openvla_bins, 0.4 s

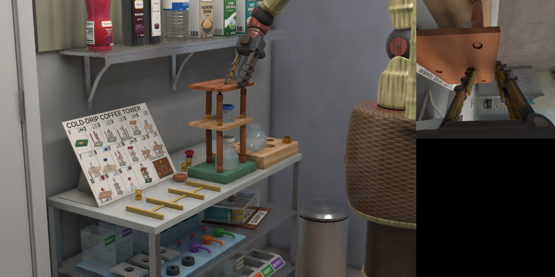R 96 -202 2140, -37 87 -33, 82 13 -56, 42. Base. Camera 657, 0 -97 -24

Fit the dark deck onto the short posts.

128 137 130 128 128 128 66 128 128 128
